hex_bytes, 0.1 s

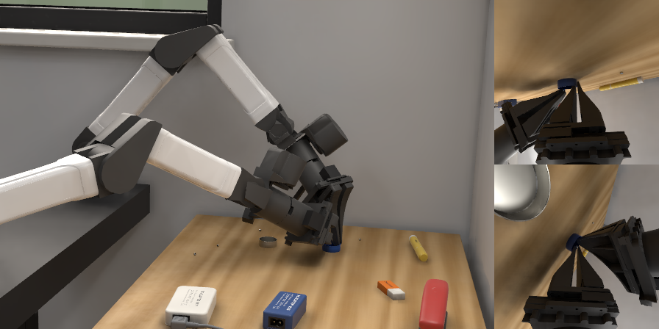R 162 448 1479, 79 49 37, 33 -85 42, 4. L 184 456 1503, 50 67 -55, 77 -5 63, 3. Camera 1272, 1 20 98, 100 -3 0

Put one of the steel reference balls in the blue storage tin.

8017FB802800800800FC8800800800800800800FA0
